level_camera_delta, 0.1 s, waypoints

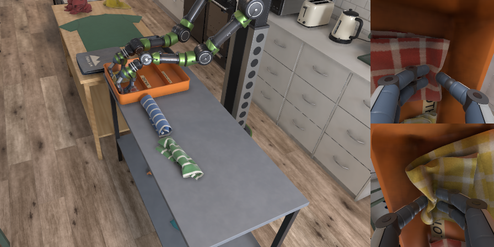R -394 1045 1648, -37 91 -18, 82 41 39, 12, tips 0 -15 146, 12 14 147, -12 14 147. L -316 1047 1494, -32 93 -15, -84 -36 -40, 11, tips 0 15 146, 12 -13 146, -12 -13 146. Base. Camera 1083, 4 65 76, 100 -5 0

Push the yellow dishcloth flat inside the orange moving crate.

R501495501501500498507t500496500i500504500m500504500 L501495500501500499507t500504500i500496500m500495500 B500501500
